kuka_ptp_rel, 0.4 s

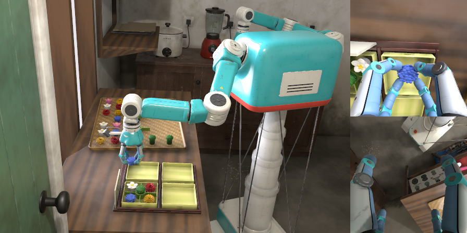R joints 91 19 -58 98 93 -105 7, 353 21 280, 0 0 -100, 0 100 0, 126, tips 0 -73 123, 72 0 123, 0 72 123, -72 0 123. L joints -58 33 70 84 -113 94 -42, -167 719 76, 2 0 -100, 87 49 2, 29, tips 0 21 123, 24 0 123, 0 -22 123, -22 0 123. Torso joints 472. Base. Camera -1272 978 792, 84 -32 -43, -33 -94 5

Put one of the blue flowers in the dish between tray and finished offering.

L: PTP_REL {A1 0.36, A2 -1.48, A3 1.86, A4 -3.75, A5 -1.57, A6 -0.61, A7 -7.46}
L: GRIP(14.5)
